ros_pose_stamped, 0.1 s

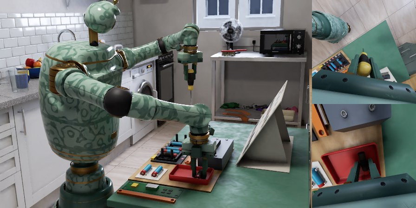R 565 -212 24, 1 1 -100, 100 -9 1, 26. L 431 310 274, -3 5 -100, 78 63 1, 29. Base. Camera 768 -1375 568, -28 93 -24, 96 28 -3
right_pose: {position: {x: 0.5653, y: -0.2121, z: 0.0241}, orientation: {x: 0.737, y: 0.676, z: 0.004, w: 0.000}}
right_gripper: {position: 0.0261}
left_pose: {position: {x: 0.4305, y: 0.3101, z: 0.2739}, orientation: {x: -0.429, y: -0.903, z: -0.014, w: 0.023}}
left_gripper: {position: 0.0291}
base: {forward: 0.0000, left: 0.0000, turn_left: 0.000}

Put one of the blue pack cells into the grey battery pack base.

right_pose: {position: {x: 0.5654, y: -0.2112, z: 0.0330}, orientation: {x: 0.737, y: 0.676, z: 0.005, w: -0.001}}
left_pose: {position: {x: 0.4304, y: 0.3102, z: 0.2742}, orientation: {x: -0.429, y: -0.903, z: -0.014, w: 0.023}}
left_gripper: {position: 0.0190}
base: {forward: 0.0001, left: -0.0001, turn_left: 0.000}
